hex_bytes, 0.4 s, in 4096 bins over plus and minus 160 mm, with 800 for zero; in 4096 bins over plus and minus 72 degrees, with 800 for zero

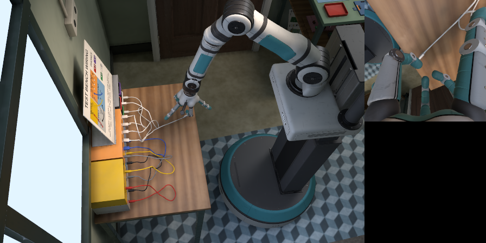R 8 1486 927, -13 99 3, -31 -7 95, 30, tips 0 -23 133, 111 -36 131, 14 18 133, -13 19 132, -113 -37 129. Base. Camera 2360, 0 87 50, 100 0 0

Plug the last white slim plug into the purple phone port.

792811A3B867769738CF8800800800800800800800800800800800800800800800800800800
